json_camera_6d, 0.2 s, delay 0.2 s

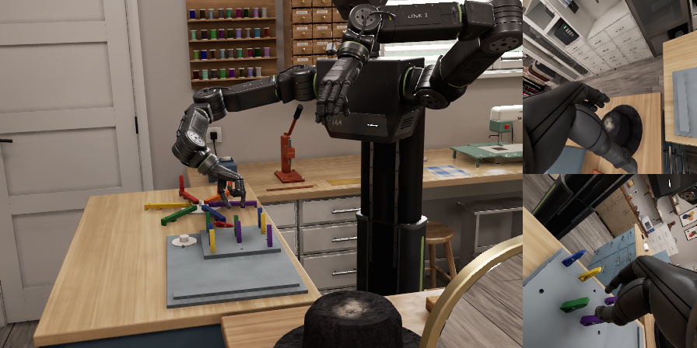R -72 82 1499, 18 98 2, 98 -18 5, 12, tips 12 22 105, 13 57 106, 5 37 62, -8 33 56, -18 33 50. L 149 -121 1124, 4 97 24, 63 -21 74, 81, tips 13 10 103, 18 -89 104, 3 -90 105, -11 -90 102, -24 -88 86. Base. Camera 557, -4 -97 -24
{"right": {"position": [-0.072, 0.082, 1.499], "rotation": [-0.049, -0.008, 0.999, 0.983, -0.177, 0.047], "gripper": 0.012, "thumb": [0.012, 0.022, 0.105], "index": [0.013, 0.057, 0.106], "middle": [0.005, 0.037, 0.062], "ring": [-0.008, 0.033, 0.056], "little": [-0.018, 0.033, 0.050]}, "left": {"position": [0.149, -0.121, 1.124], "rotation": [-0.773, -0.127, 0.621, 0.633, -0.212, 0.744], "gripper": 0.081, "thumb": [0.013, 0.010, 0.103], "index": [0.018, -0.089, 0.104], "middle": [0.003, -0.090, 0.105], "ring": [-0.011, -0.090, 0.102], "little": [-0.024, -0.088, 0.086]}, "base": [0.000, 0.000, 0.000]}

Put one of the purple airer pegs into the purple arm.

{"right": {"position": [-0.062, 0.106, 1.459], "rotation": [-0.120, 0.005, 0.993, 0.974, -0.192, 0.118], "gripper": 0.012, "thumb": [0.012, 0.022, 0.105], "index": [0.012, 0.057, 0.105], "middle": [0.005, 0.037, 0.063], "ring": [-0.008, 0.033, 0.056], "little": [-0.018, 0.033, 0.050]}, "left": {"position": [0.150, -0.121, 1.124], "rotation": [-0.773, -0.128, 0.622, 0.634, -0.213, 0.744], "gripper": 0.081, "thumb": [0.013, 0.010, 0.103], "index": [0.018, -0.089, 0.104], "middle": [0.003, -0.090, 0.105], "ring": [-0.011, -0.090, 0.102], "little": [-0.024, -0.088, 0.086]}, "base": [0.000, 0.000, 0.000]}
